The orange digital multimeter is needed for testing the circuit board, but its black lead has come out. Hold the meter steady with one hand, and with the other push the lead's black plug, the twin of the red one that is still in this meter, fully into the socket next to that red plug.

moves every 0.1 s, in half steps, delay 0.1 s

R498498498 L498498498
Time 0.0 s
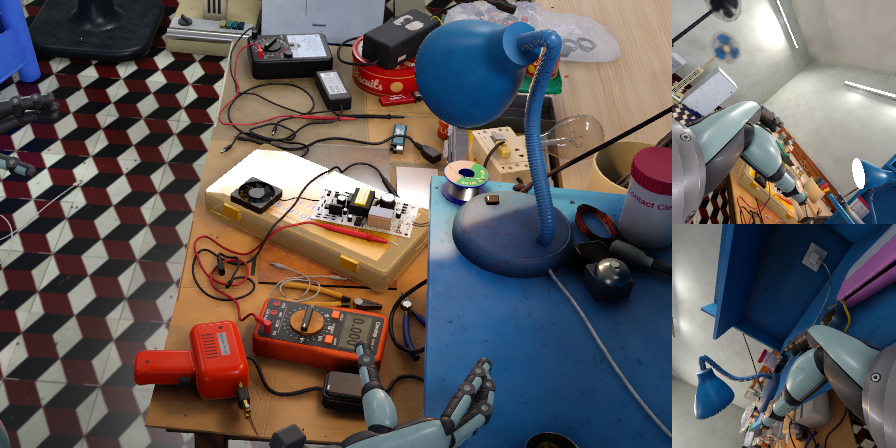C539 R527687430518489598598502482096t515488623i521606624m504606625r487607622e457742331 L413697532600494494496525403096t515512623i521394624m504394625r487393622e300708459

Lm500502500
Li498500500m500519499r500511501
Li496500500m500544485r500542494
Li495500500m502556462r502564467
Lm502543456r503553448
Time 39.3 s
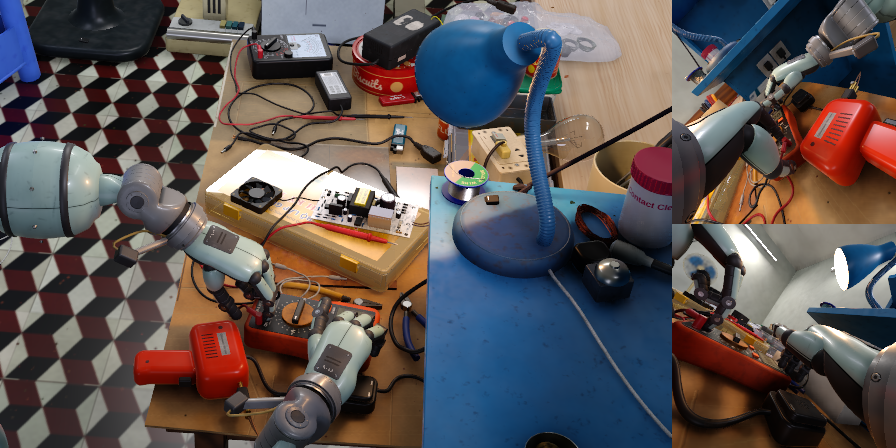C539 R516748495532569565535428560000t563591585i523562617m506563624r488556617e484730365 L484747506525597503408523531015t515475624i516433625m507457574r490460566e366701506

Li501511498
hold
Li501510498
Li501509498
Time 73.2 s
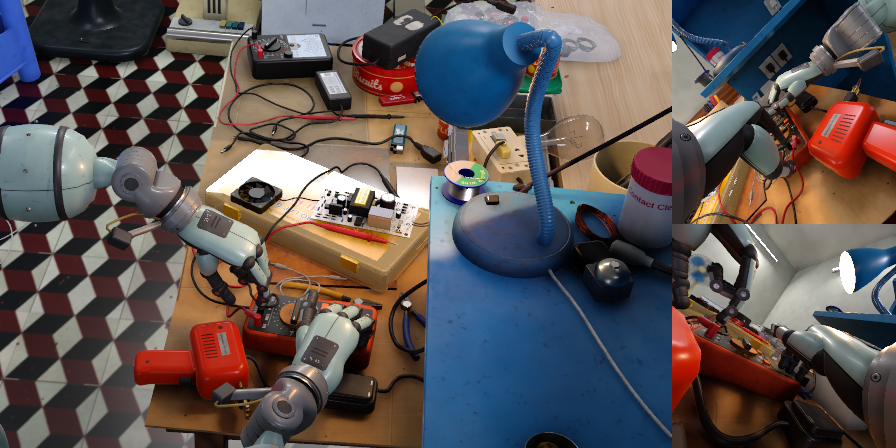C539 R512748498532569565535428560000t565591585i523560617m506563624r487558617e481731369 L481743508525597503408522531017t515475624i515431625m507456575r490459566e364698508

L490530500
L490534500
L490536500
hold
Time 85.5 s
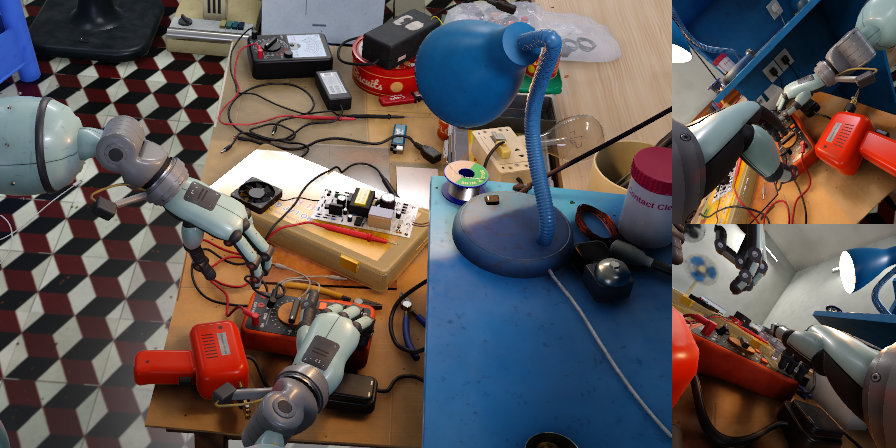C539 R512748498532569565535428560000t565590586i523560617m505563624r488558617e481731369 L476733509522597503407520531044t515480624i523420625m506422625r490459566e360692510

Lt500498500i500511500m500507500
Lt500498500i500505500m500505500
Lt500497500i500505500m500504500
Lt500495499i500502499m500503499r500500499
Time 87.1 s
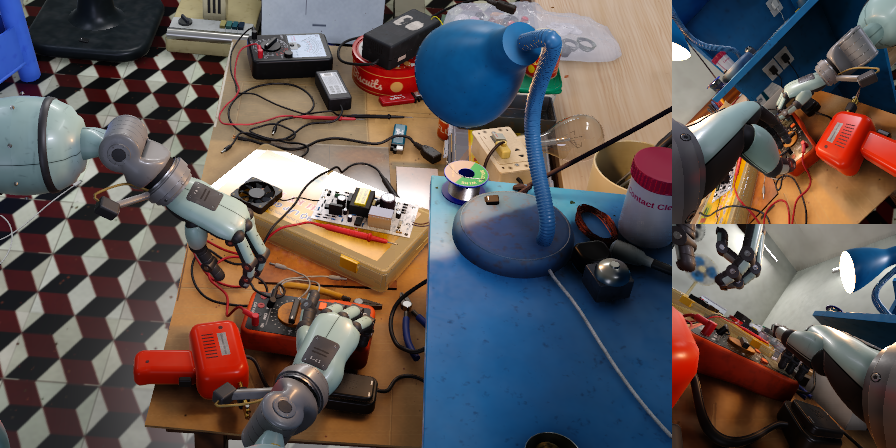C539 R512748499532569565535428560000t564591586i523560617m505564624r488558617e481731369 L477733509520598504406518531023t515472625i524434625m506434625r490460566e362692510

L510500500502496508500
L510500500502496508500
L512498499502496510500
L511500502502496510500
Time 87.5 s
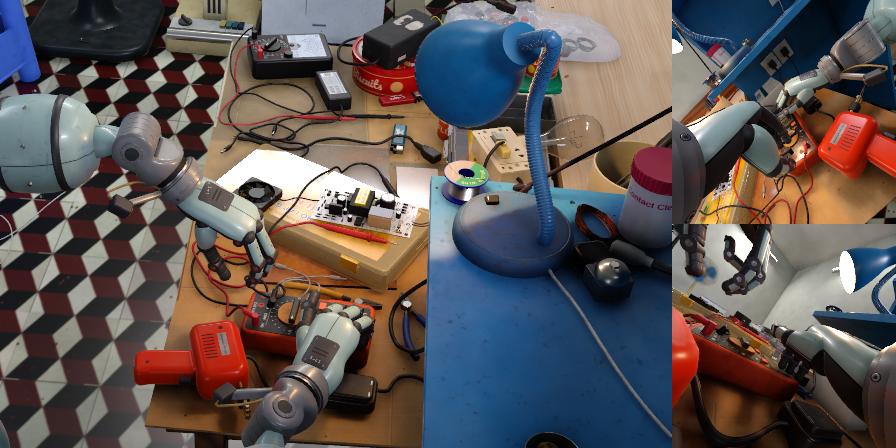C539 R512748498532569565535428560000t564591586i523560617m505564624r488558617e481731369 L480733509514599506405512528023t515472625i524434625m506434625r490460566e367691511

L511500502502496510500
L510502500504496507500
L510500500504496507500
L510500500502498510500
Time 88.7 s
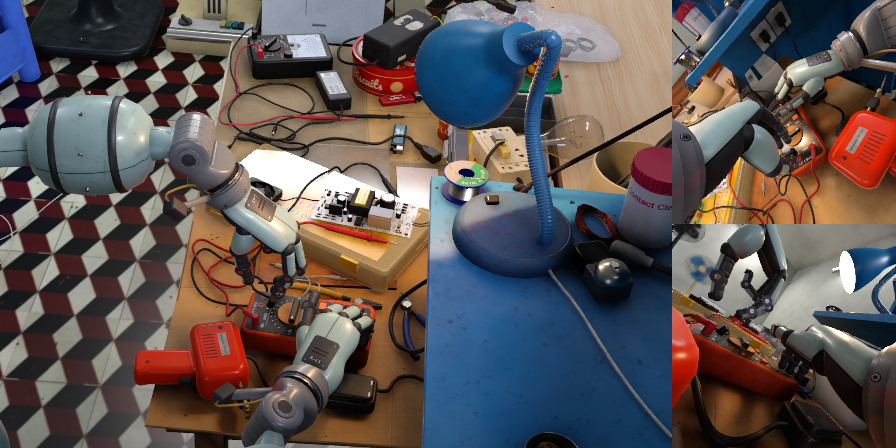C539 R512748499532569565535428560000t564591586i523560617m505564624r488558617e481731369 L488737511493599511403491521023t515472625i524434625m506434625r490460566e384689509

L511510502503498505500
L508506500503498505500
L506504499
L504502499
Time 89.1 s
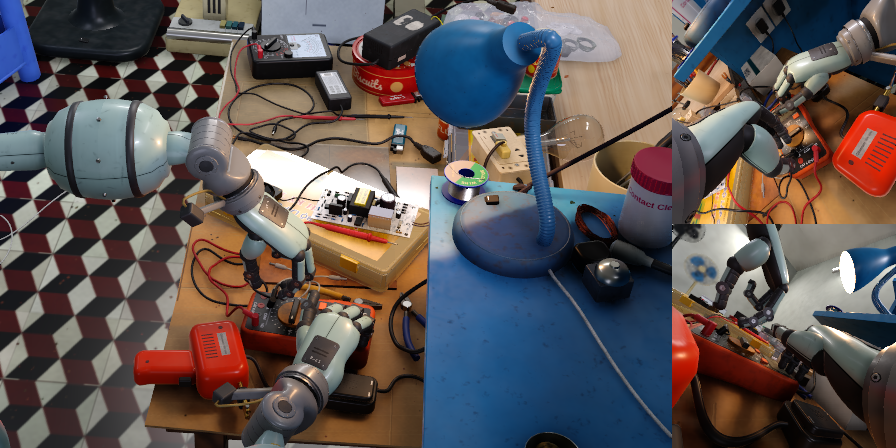C539 R512748499532569565535428560000t564591586i523560617m505564624r488558617e481731369 L490739511489599513403487519023t515472625i524434625m506434625r490460566e388689508

hold
hold
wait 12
Lt506498500i497501500m498501500
hold
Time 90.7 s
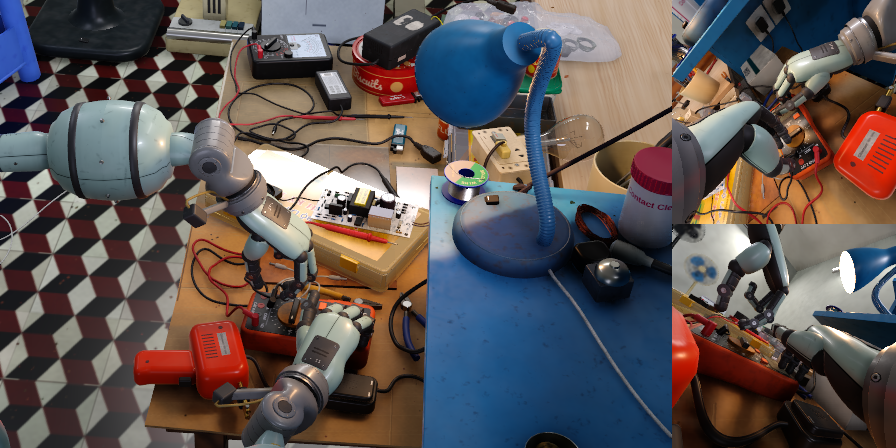C539 R512748499532569565535428560000t564591586i523560617m505564624r488558617e481731369 L490739511489599513403487519023t516472625i523434625m506434625r490460566e388689508

Lt506499500m498501500
hold
Lt501500500
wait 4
Lt497499500i500502500m500501500
Lt496497500i500504500m500504500
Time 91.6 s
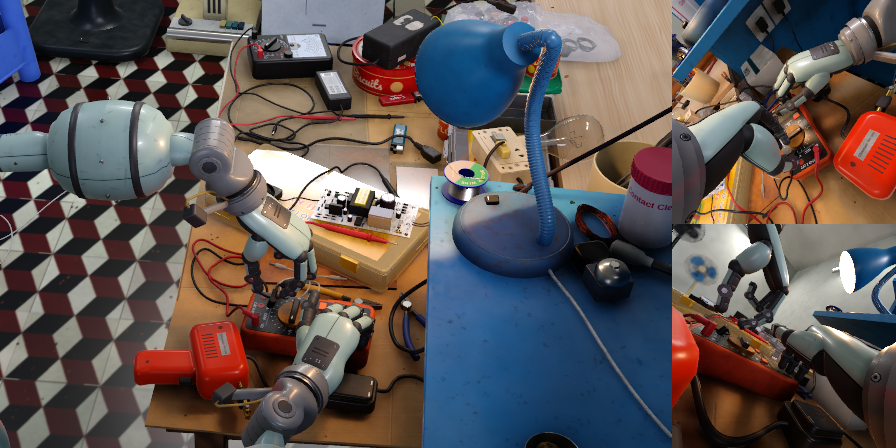C539 R512748499532569565535428560000t564591586i523560617m505564624r488558617e481731369 L490739511489599513403487519021t521471625i521435625m504435625r490460566e388689508

hold
hold
hold
Lt500499500
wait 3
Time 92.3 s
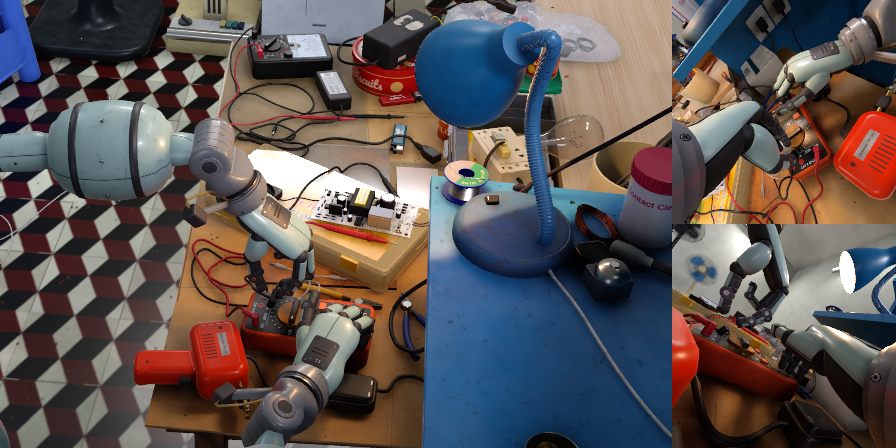C539 R512748499532569565535428560000t564591586i523560617m505564624r488558617e481731369 L490739511489599513403487519014t518468625i521439625m504439625r490460566e388689508

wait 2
L500500498498500502500
L500500498497500505500
L502500500495500505500
Rt500501500 L502502500495500507500
L502502500495500507500
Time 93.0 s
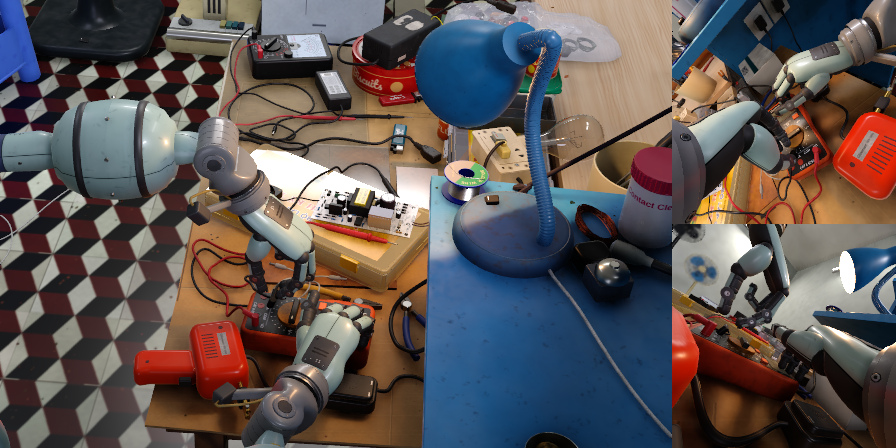C539 R512748499532569565535428560000t564591586i523560617m505564624r488558618e481731369 L491739512486598511403484519014t518468625i521439625m504439625r490460566e391689507

L504502499495502507500
L502500500497500505500
L502502500495500507500
Rt501499500 L502504500495500507500
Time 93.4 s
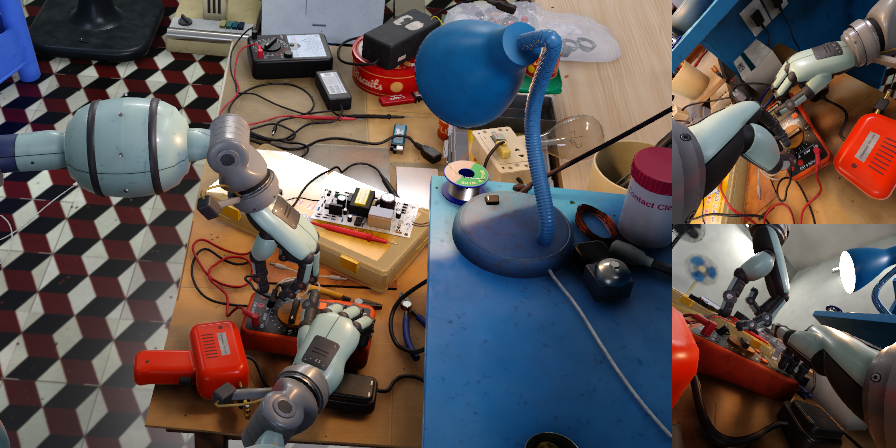C539 R512748499532569565535428560000t564591586i523560617m505564624r488558618e481731369 L491740512481598508404480520014t518468625i521439625m504439625r490460566e394688506

L502504500495500505500
L498508498
Rt499500500 L496512501500500502500
L494514501
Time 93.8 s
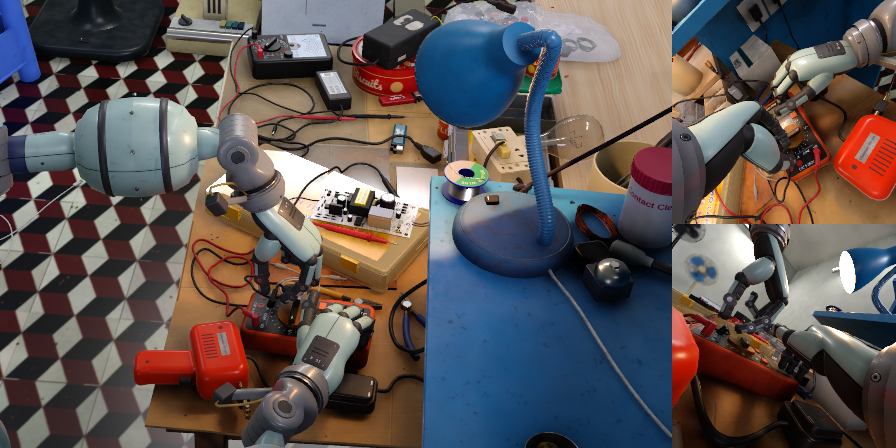C539 R512748499532569565535428560000t565591586i523560617m505564624r488558618e481731369 L492742512478597505405477521014t518468625i521439625m504439625r490460566e396688505

L496510499
hold
hold
Lm500499501
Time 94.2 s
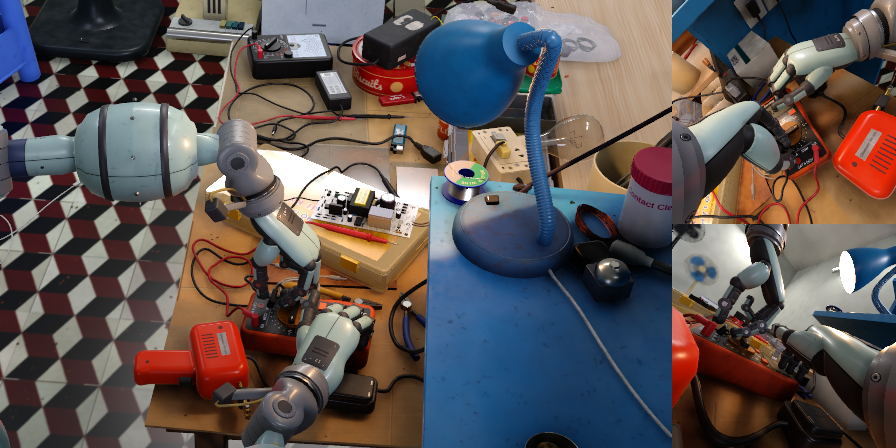C539 R512748498532569565535428560000t563591586i523560617m505564624r488558618e481731369 L491743512478597506405477520013t518468625i521439625m504440625r490460566e396689505

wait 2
Lm500498501
hold
Li501502500
Li501503500m500498501
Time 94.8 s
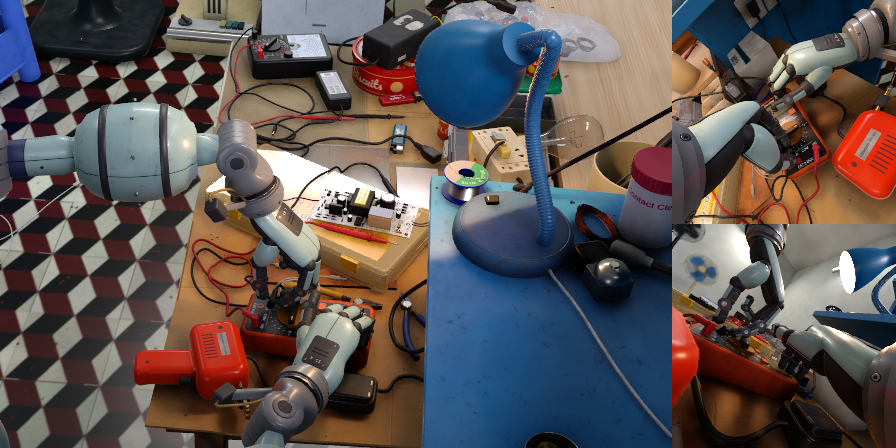C539 R512748498532569565535428560000t563591586i523560617m505563623r488558618e481731369 L491743512477597506405477520013t518468625i521439625m504439626r490460566e396689505

Lm500498500
Li500499500
Rt501500500
Lm500499499
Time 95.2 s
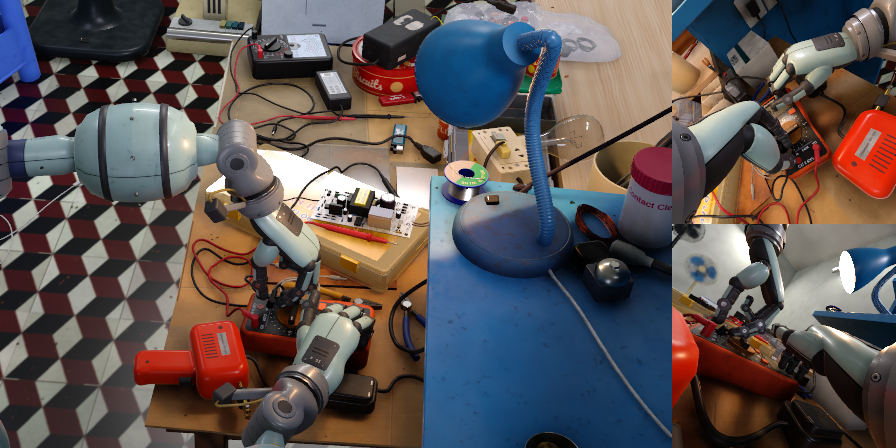C539 R512748498532569565535428560000t564591586i523560617m505563623r488558618e481731369 L491743512477597506405477520013t518468625i521441625m504438625r490460566e396689505

Li499498501m500500499
Li499497501m500501500
Li499496501m500502501
L498500498500500498500i499494501m500503500
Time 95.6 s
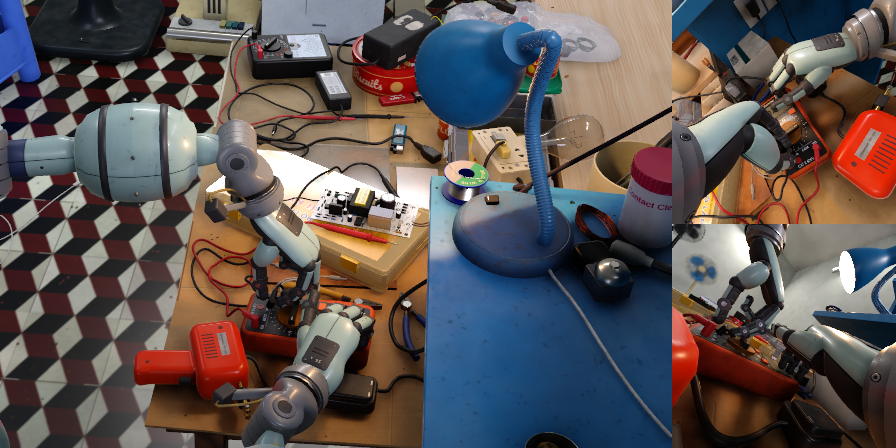C539 R512748498532569565535428560000t564591586i523560617m505563623r488558618e481731369 L491743512477597506405477520013t518468625i520440625m504439625r490460566e396689505

L498500498499500494500i500494501m500503500
L496500499498500492500i501495501m500500501
L496500501498500490500i502496501m500498500
L496500501498500492500i502498501m500498500
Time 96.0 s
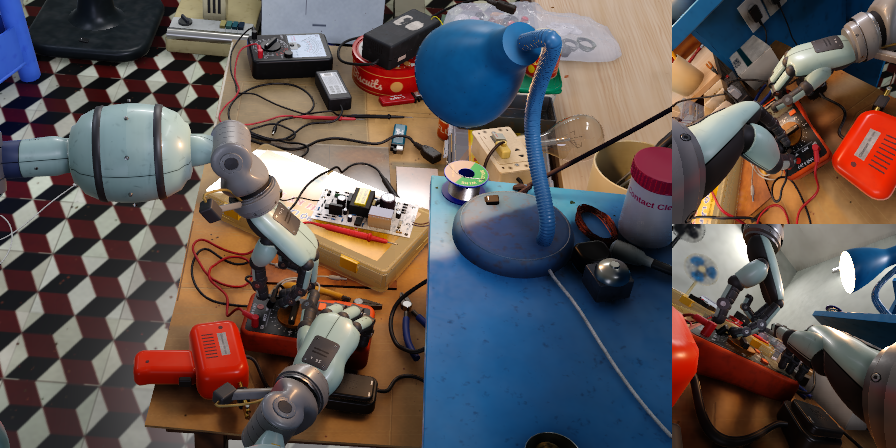C539 R512748498532569565535428560000t564591586i523560617m505563623r488558618e481731369 L491743512482598504404482521014t518468625i521437626m504440626r490460566e394690506

Li501501501
Li500503500
Li499504499
Li499504499
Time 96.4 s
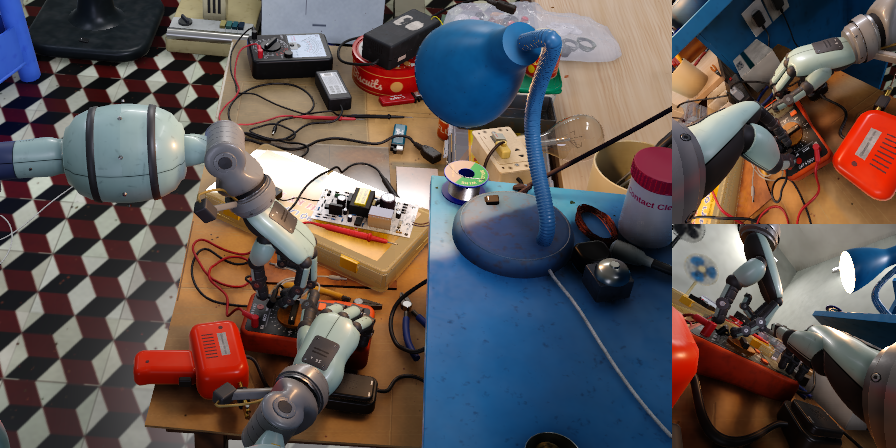C539 R512748498532569565535428560000t564591586i523560617m505563623r488558618e481731369 L491743512484599504404484521013t518468625i522440626m504439625r490460566e393691506

Li499502499
Li499500500
Lt500496500i500502500m500503500
hold
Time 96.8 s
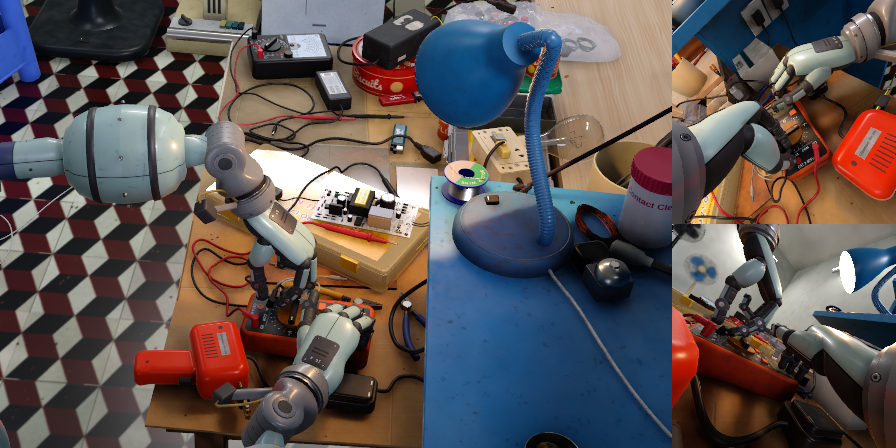C539 R512748498532569565535428560000t564591586i523560617m505563623r488558618e481731369 L491744512484599504404483521011t518467625i520441625m504440625r490460566e393691506

Lm500503500
Lm500503500
Lt499497500
Lt499497499i500502500
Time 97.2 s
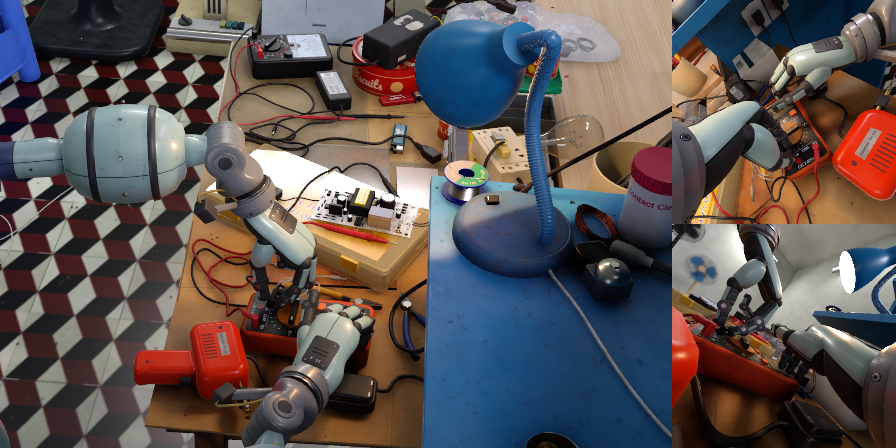C539 R512748498532569565535428560000t564591586i523560617m505563623r488558618e481731369 L491743512484599504404483521007t518465625i521443625m504443625r490460566e393691506

Lt499496499
Li500503500m500502500
Lt499497498i500504499m500503499
Lt500497499i500503499
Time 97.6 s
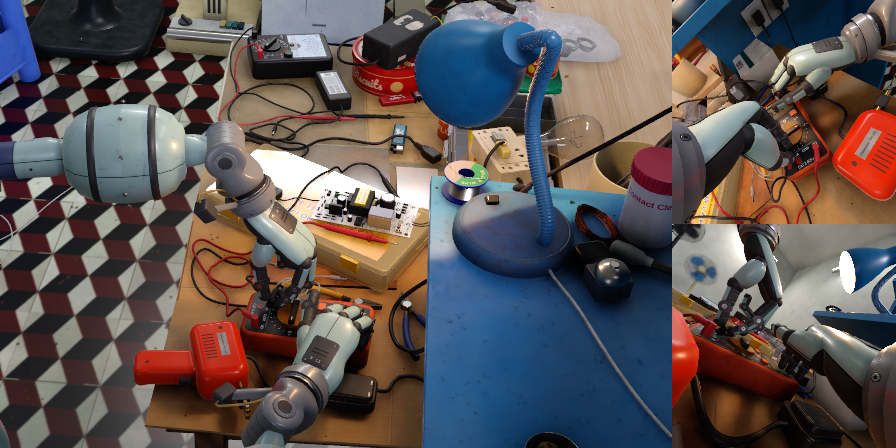C539 R512748498532569565535428560000t564591586i523560617m505563623r488558618e481731369 L491743512484599504404483521005t517464625i521443626m504444626r490460566e393691506

hold
hold
hold
hold
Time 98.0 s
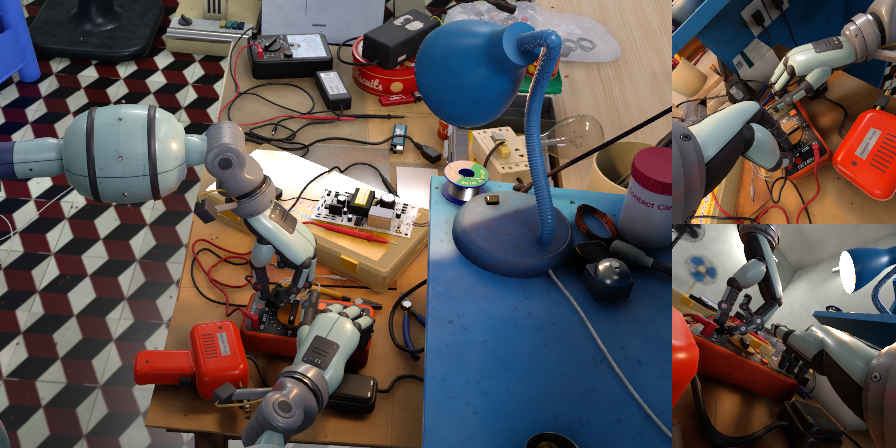C539 R512748499532569565535428560000t564591586i523560617m505563623r488558618e481731369 L491743512484599504404483521005t517464625i521443626m504445625r490460566e393691506

hold
hold
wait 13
Lt500498500i500500499m500501500
Lt501492499i500506498m501505498
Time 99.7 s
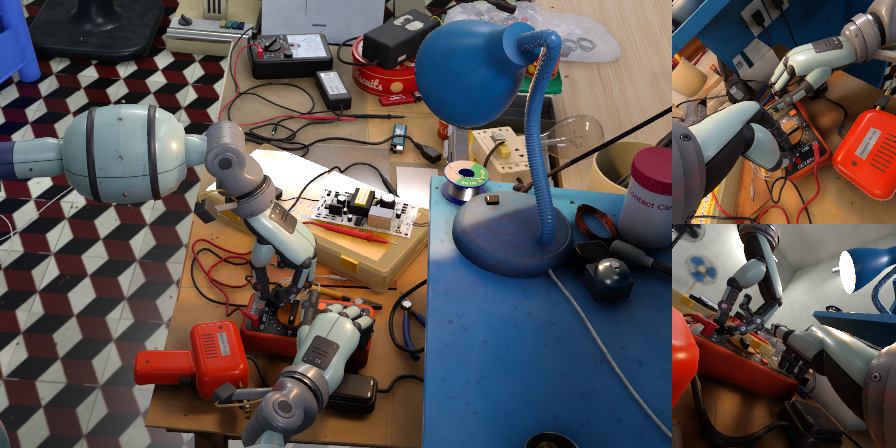C539 R512748499532569565535428560000t564591586i523560617m505563623r488558618e481731369 L491743512484599504404483521005t517464625i521443626m504445625r490460566e393691506

Lt500491498m501506497
Lt500489497m501506497
Lt500486495m500505497
Lt500486495
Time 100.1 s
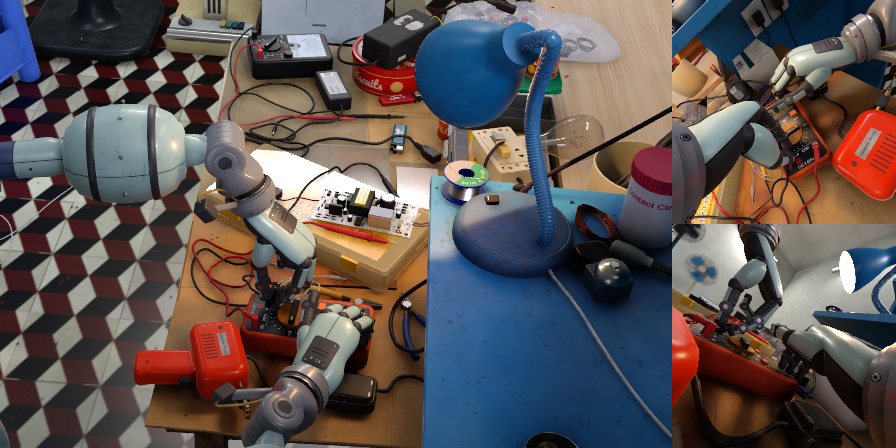C539 R512748498532569565535428560000t564591586i523560617m505563623r488559618e481731369 L491743512484599504404483521001t518462625i522444626m505449624r490460566e393691506

Lt501486495m499502498
hold
hold
Lt499501500m501499501
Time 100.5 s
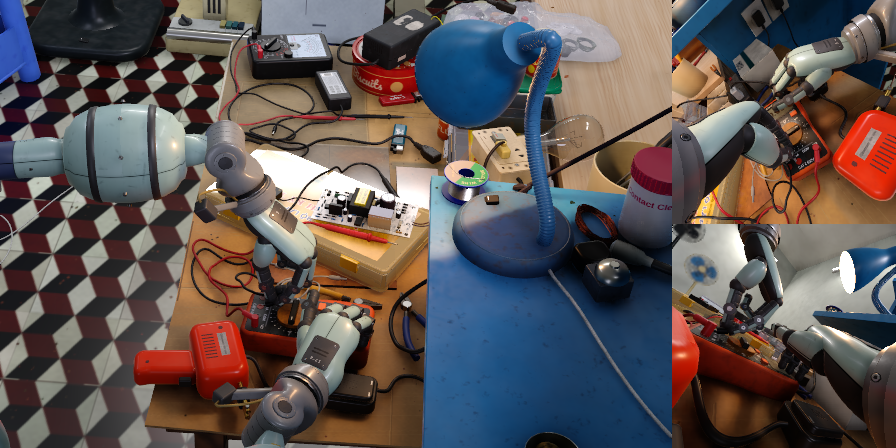C539 R512748498532569565535428560000t564591586i523560617m505563623r488558618e481731369 L491743512484599504404483521000t519456623i522445625m504448623r490460566e393691506

Lt498502501m501498502
Lt497503501
hold
Lm500501500
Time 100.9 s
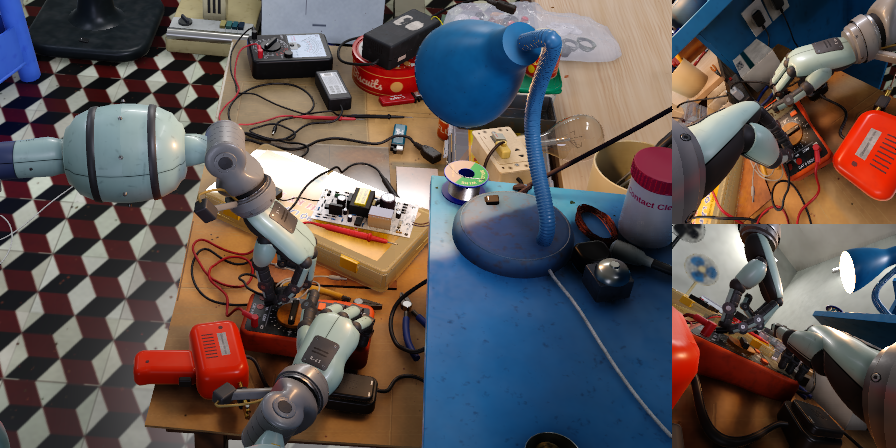C539 R512748498532569565535428560000t564591586i523560617m505563623r488559618e481731369 L491743512484599504404484521000t517459624i521447625m505446625r490460566e393690506

Lt500499500m500501499
hold
hold
hold
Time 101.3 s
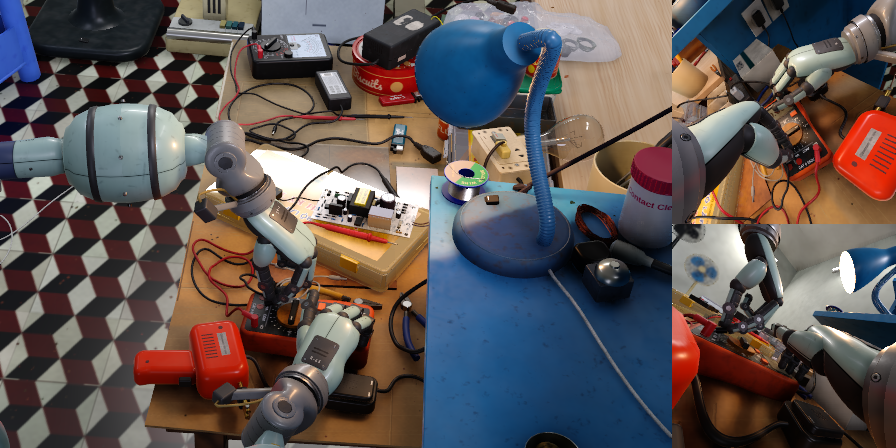C539 R512748499532569565535428560000t564591586i523560617m505563623r488558618e481731369 L491743512484599504404484521000t517458624i521447625m505447624r490460566e393690506

hold
hold
hold
hold
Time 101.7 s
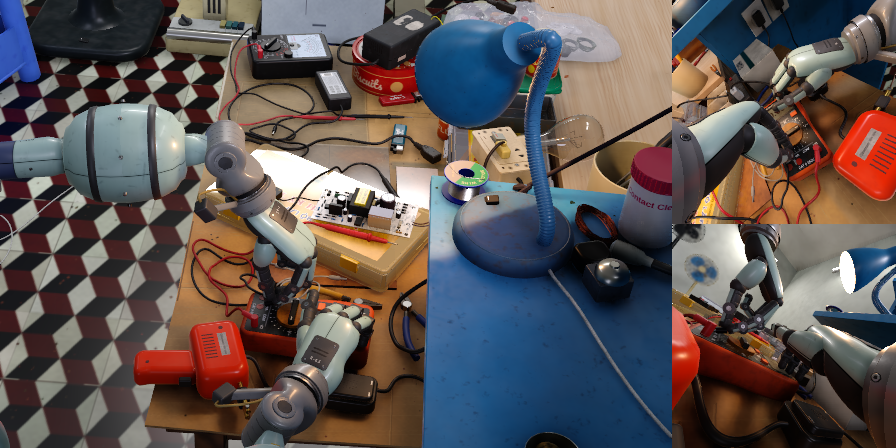C539 R512748499532569565535428560000t564591586i523560617m505563623r488558618e481731369 L491743512484599504404484521000t517458624i521447625m505447624r490460566e393690506

hold
hold
hold
hold
hold
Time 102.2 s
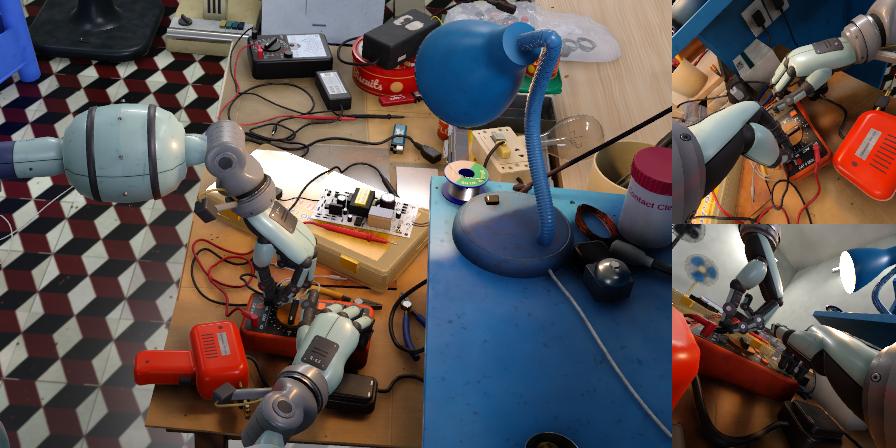C539 R512748499532569565535428560000t564591586i523560617m505563623r488558618e481731369 L491743512484599504404484521000t517458624i521447625m505447624r490460566e393690506

hold
hold
hold
hold
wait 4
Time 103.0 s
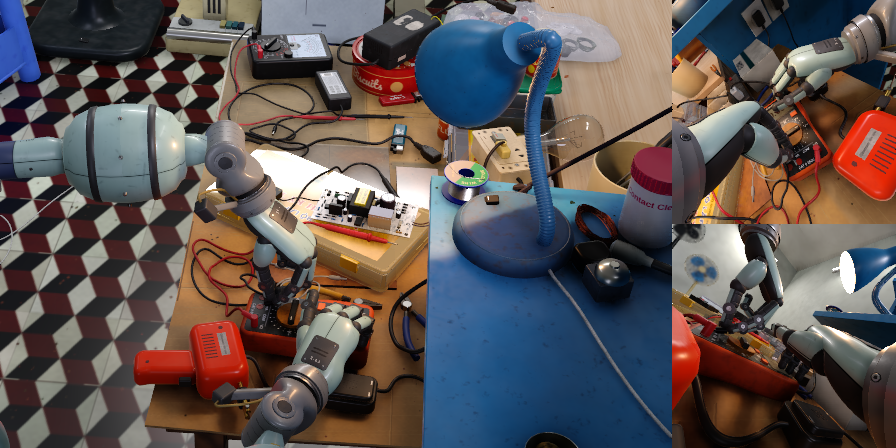C539 R512748499532569565535428560000t564591586i523560617m505563623r488558618e481731369 L491743512484599504404484521000t517458624i521447625m505447624r490460566e393690506

hold
Lt504505500i500497500m500497500
Lt506504499i499497500
Lt507503499m500496500
Lt501507500i499497500m500496501
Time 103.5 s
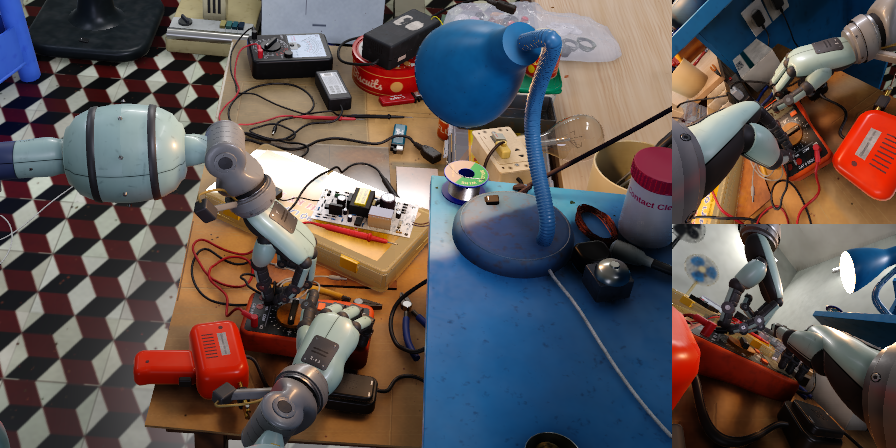C539 R512748499532569565535428560000t564591586i523560617m505563623r488558618e481731369 L491743512484599504404483521002t522462623i521445624m505445624r490460566e393691506

Lt497507501i500497500m500495501
Lt495506501i501497500
Lt496503501i501496501
hold
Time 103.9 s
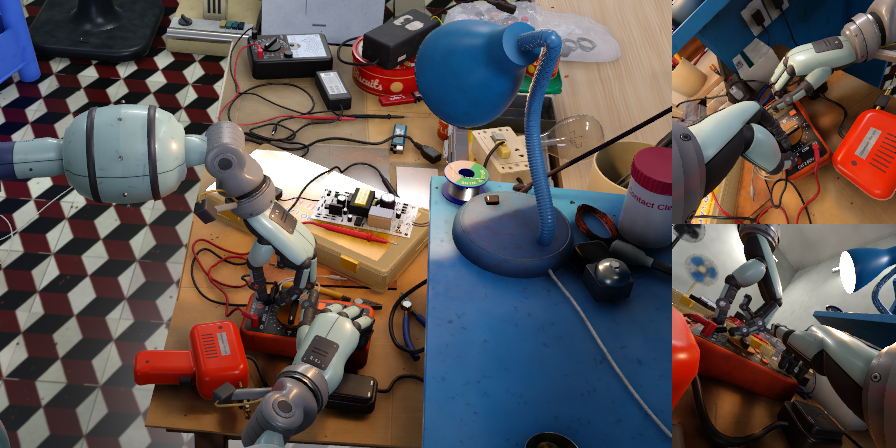C539 R512748499532569565535428560000t564591586i523560617m505563623r488558618e481731369 L491744512484599504404483521012t520468624i521442624m504440625r490460566e393691506

hold
L498494498t499500500
L496488499
L494482499
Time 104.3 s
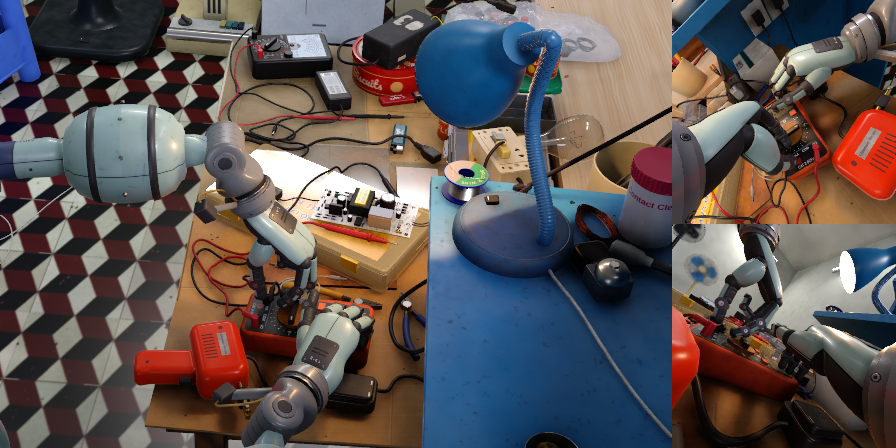C539 R512748499532569565535428560000t564591586i523560617m505563623r488558618e481731369 L491743512484599504404483521015t518469624i521439625m504439625r490460566e392690506

L494480499
L494480499
L494484499
hold
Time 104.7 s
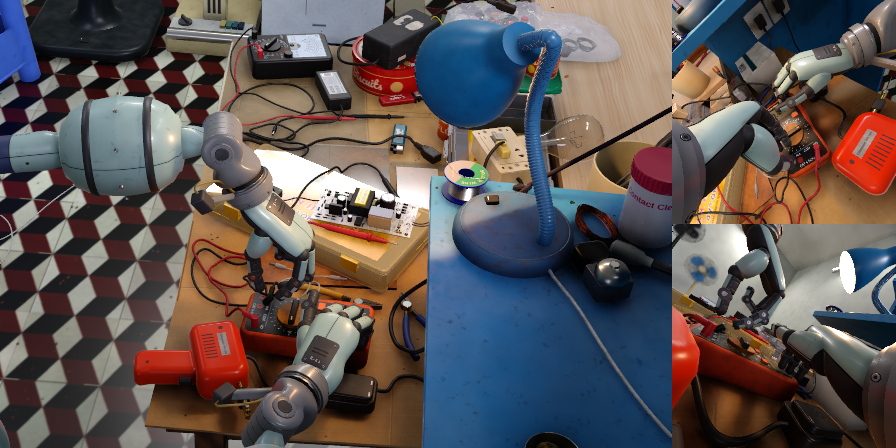C539 R512748499532569565535428560000t564591586i523560617m505563623r488558618e481731369 L490739512484599504404483521015t518469624i521439625m504439625r490460566e391689507

hold
Le518496496
hold
hold
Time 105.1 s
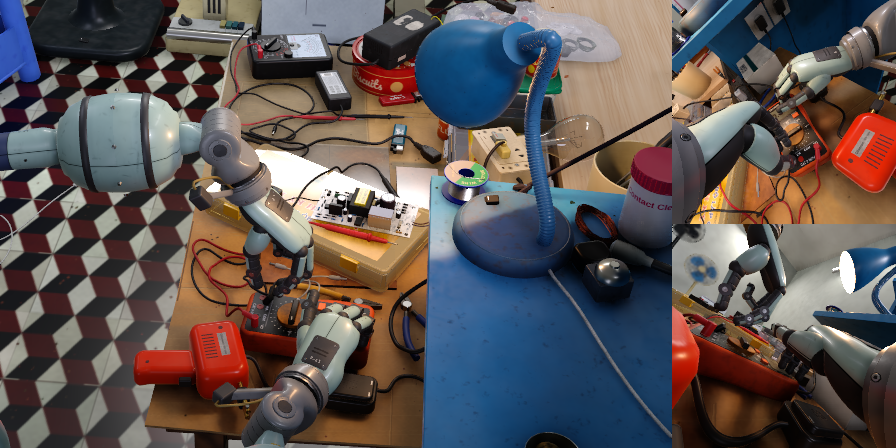C539 R512748499532569565535428560000t564591586i523560617m505564623r488559618e481731369 L489739512484599504404483521015t518469624i521439625m504439625r490460566e391688508

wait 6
L498498498
hold
hold
hold
L498500498502500498500
L498500498503502495500
